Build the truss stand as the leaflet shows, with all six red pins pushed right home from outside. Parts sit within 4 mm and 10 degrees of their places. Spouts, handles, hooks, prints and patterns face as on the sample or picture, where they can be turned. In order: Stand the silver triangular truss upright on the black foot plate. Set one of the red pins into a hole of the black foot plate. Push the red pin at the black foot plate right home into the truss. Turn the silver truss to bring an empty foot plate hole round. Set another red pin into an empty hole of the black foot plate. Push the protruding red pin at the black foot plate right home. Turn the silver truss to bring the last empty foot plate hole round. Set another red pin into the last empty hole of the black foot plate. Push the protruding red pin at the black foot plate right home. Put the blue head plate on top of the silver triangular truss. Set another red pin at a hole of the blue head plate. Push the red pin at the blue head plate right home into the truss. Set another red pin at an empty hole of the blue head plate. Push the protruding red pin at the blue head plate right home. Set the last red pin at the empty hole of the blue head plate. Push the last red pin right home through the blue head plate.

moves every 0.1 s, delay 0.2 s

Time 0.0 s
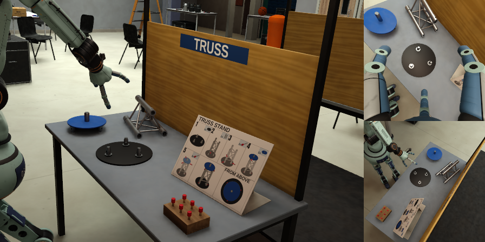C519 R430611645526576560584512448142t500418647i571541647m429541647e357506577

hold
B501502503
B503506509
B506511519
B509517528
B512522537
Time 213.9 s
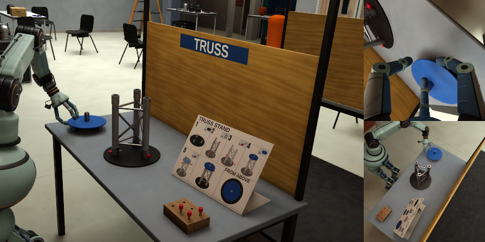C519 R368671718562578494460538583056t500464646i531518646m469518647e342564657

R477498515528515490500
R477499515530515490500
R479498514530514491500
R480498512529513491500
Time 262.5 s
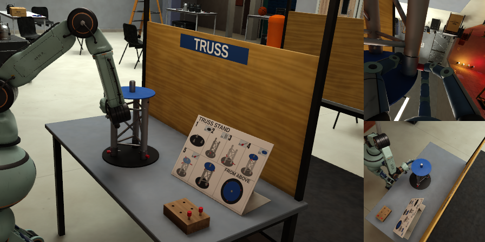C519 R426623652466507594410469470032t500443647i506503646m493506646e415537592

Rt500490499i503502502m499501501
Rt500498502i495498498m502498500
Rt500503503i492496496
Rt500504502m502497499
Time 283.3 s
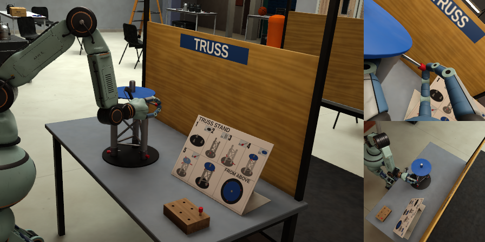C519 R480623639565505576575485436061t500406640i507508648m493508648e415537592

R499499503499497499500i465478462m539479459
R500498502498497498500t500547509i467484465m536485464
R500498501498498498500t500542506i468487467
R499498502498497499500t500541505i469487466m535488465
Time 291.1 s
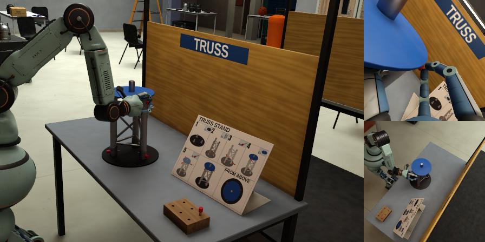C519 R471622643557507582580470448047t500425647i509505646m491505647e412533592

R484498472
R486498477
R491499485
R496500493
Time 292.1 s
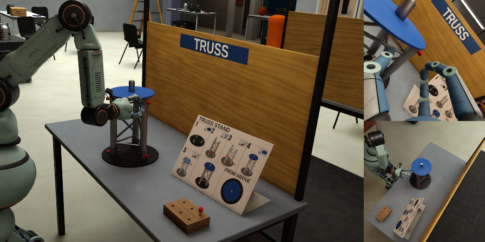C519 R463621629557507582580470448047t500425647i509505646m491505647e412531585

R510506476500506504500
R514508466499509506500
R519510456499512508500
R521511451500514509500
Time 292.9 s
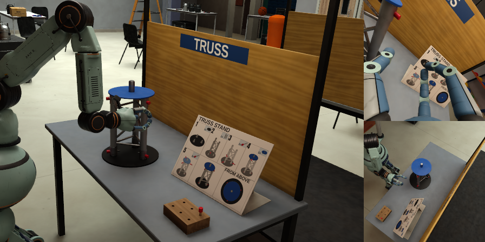C519 R474628602573518566568482429047t500425647i509505646m491505647e414532572

R521513447499515508500
R521514446499515509500
R521514448500515508500
R522514447500515508500
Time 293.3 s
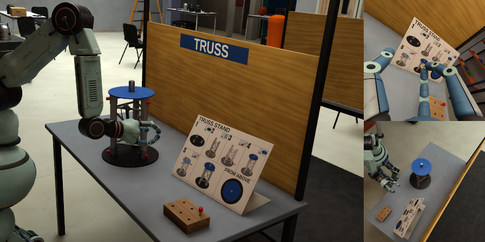C519 R484635575584529547551490415047t500425647i509505646m491505647e415533561

R522515447500515508500
R522517448500515508500
R523519451500514507500
R524522454500514507500
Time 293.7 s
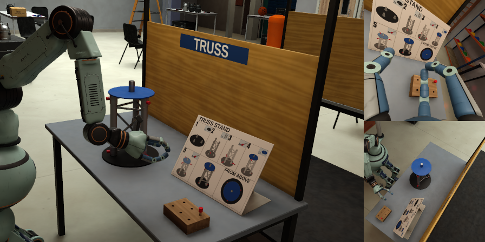C519 R494641551588539528532496405047t500425647i509505646m491505647e416536553

R525526459501512506500
R525529467500510505500
R523531477500508504500
R520530487500505503500
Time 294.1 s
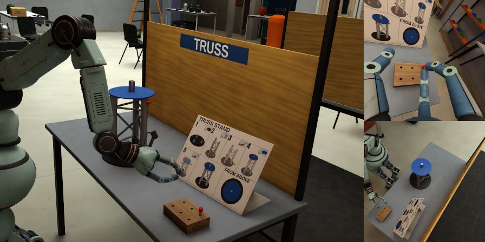C519 R504652531587547513515500401047t500425647i509505646m491505647e422545547

R515526495
R511520500
R508514502
R505509501
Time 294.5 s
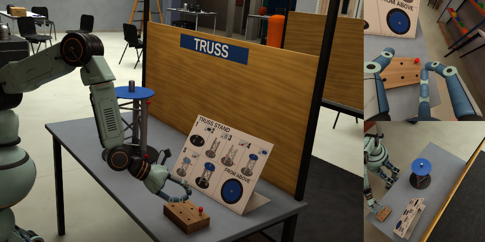C519 R511664525586550508509500400047t500425647i509505646m491505647e428556545

hold
hold
hold
hold
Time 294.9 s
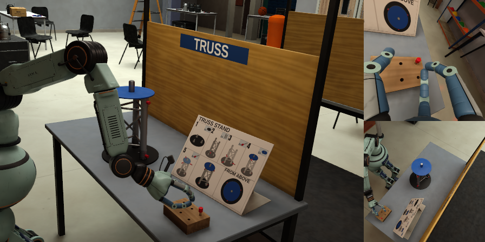C519 R513668525586550507509500400047t500425647i509505646m491505647e429558545

hold
R502502501t500516500i496498500m505497500
R504505501
R506508501t500514500
R508511501t500509500i496498500
R510513502t500508500
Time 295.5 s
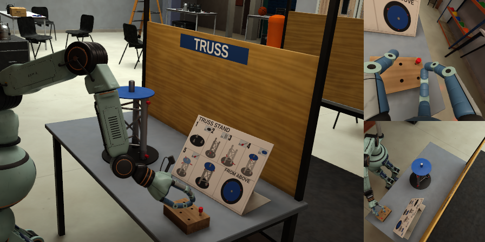C519 R514668526586550507509500400036t500437647i507504647m493503647e429559545

R510513502
R510511501t500505500
R510508501t500505500
R508507501t500505500
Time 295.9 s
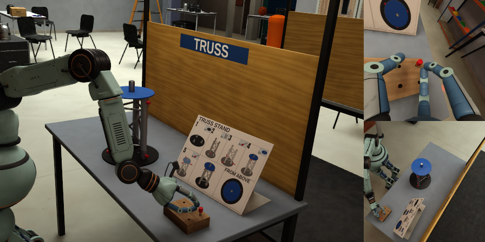C519 R518674526586550508509500400028t500448647i506503648m493502648e432565545

R507505501t500505500
R505504500t500505500
R503503500t500505500
Rt500505500
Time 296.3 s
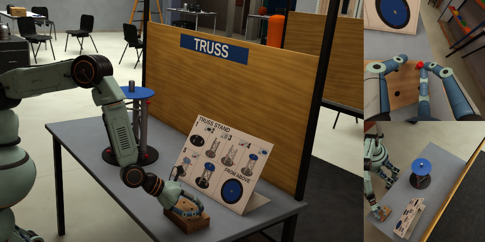C519 R522677527586550507509500400024t500454647i506503648m493502648e434569545

Rt500505500
Rt500505500
Rt500506500
Rt500506500
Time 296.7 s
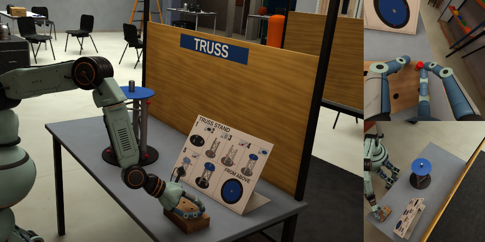C519 R523677527586550507509500400020t500460647i506503648m493502648e434570545

Rt500506500
Rt500506500
Rt500506500
Rt500506500
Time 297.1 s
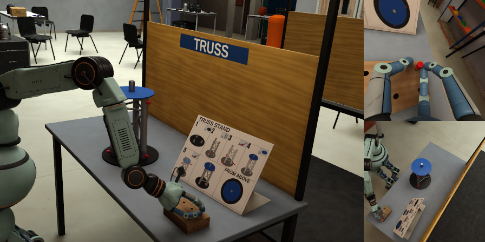C519 R523677527586550507509500400015t500467647i506503648m493502648e434570545

Rt500506500
Rt500506500
Rt500506500
Rt500502499i496498498m505499498
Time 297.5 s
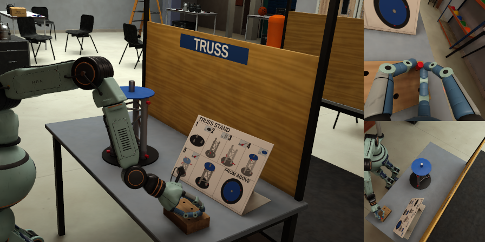C519 R523677527586550507509500400011t500474647i506503648m493502648e434570545

Rt500507497i489494493m512495493
Rt500512494i482490488m518490488
R501498500t500516493i478488484m522488484
R500494500t500515493
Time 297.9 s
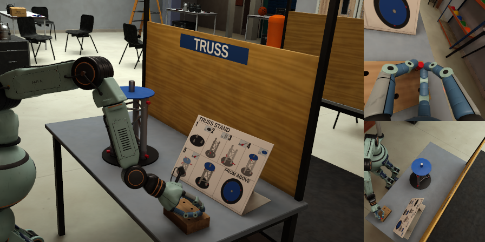C519 R523677527586550507509500400008t500477647i506503648m494503648e434570545

R500490500
R500487500
R500484500t500514494
R500481500
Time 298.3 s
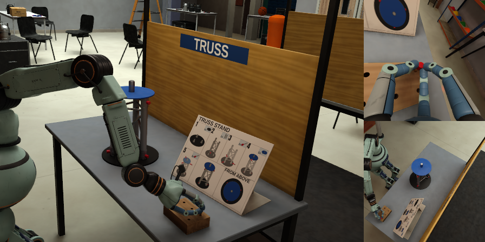C519 R523675527586550507509500400006t500478646i505502647m494501647e433568546

R500480500
R500480500
R500485500
R500490500
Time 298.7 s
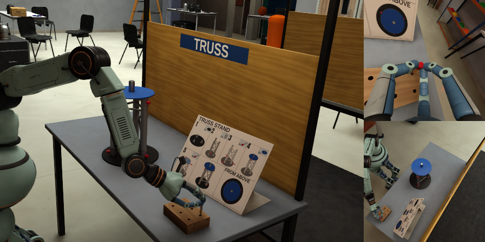C519 R523666527586550507509500400006t500478646i505502647m494501647e430560547

R500495500
hold
hold
hold
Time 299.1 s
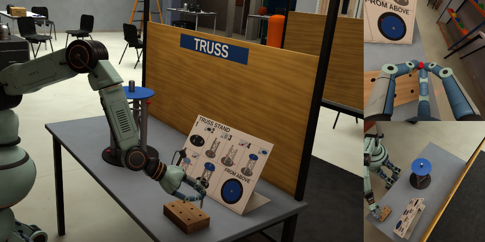C519 R523662527586550507508500400006t500478646i505502647m494501647e429558547

B507505500
B520513500
B532521500
B541526500
B545529500
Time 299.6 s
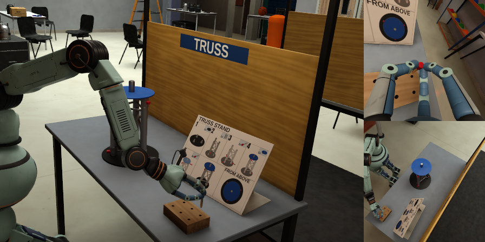C519 R523663530586550508509500400006t500478646i505502647m494501647e430558551

B543528500
B538524500
B526516500
B513508500
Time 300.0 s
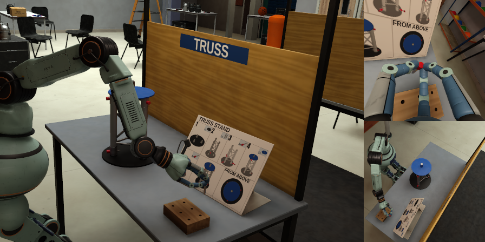C519 R528662555586550507509500400006t500478646i505502647m494501647e435558578

hold
hold
hold
hold
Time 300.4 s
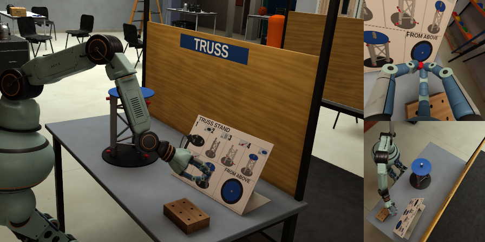C519 R529662561586550507508500400006t500478646i505502647m494501647e436558582

hold
hold
R498498506500498502500
R497494515499495505500
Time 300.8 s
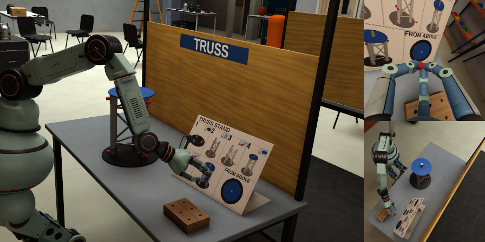C519 R529662561586550507509500400006t500478646i505502647m494501647e436558581

R494490526498492509500
R491487537498490512500
R489484547497488514500
R486482555495486515500
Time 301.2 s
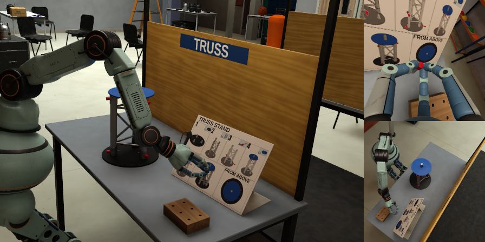C519 R528660567582556513516499401006t500478646i505502647m494501647e434553584

R484482557494486515500
R483482558494487514500
R483483558493487513500
R482484557492488511500
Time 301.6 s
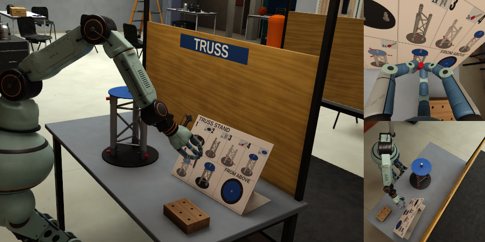C519 R522653590565573522534498406006t500478646i505502647m494501647e428541596

R482484558492489510500
R481485558491489509500
R481485557490490507500
R480484558490491506500
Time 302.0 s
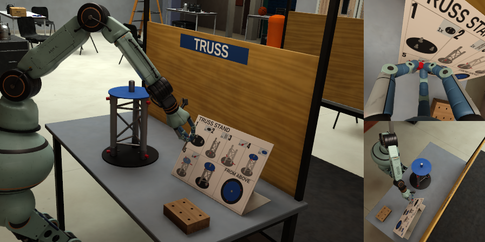C519 R514646615547585523551495414006t500478646i505502647m494501647e422533610

R480485557489492505500
R480485558487492504500
R480485558485493503500
R479485558484494501500
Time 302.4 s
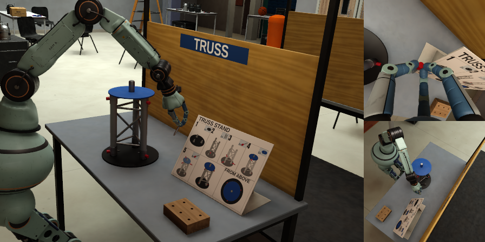C519 R505639644536592514564486425006t500478646i505502647m494501647e413528626

R478486558483496499500
R477486557482497496500
R476487557481497493500
R475488556480498491500
